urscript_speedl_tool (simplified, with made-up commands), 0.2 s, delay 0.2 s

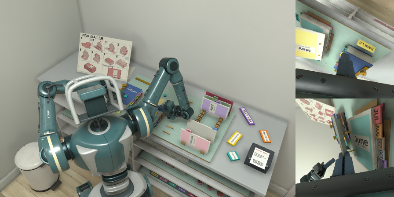R 66 1121 1093, -79 33 51, 28 94 -18, 3. L -159 1087 1109, 32 91 27, -90 20 38, 0. Base. Camera 1233, 0 69 72, 100 -1 0

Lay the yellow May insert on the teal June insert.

right: speedl(in_tool([0.000, 0.044, 0.022, -0.23, 0.00, 0.00]), a=5)
right: rq_move(204)
left: speedl(in_tool([0.000, 0.000, 0.000, 0.00, 0.00, 0.00]), a=5)
left: rq_move(255)
set_base([0.000, 0.000, 0.00])
